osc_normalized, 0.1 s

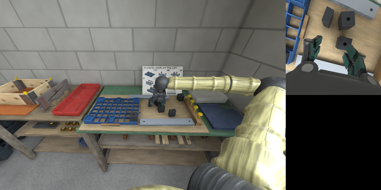R 602 -464 120, 29 -16 -94, -49 -87 0, 74. Base. Head -31 35. Camera 126 -47 628, 70 -42 -57, -52 -86 0

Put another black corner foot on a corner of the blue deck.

[-0.003, -0.087, -0.016, 0.004, -0.005, 0.008, -0.31, 0.000, 0.000, 0.000, 0.000, 0.000]
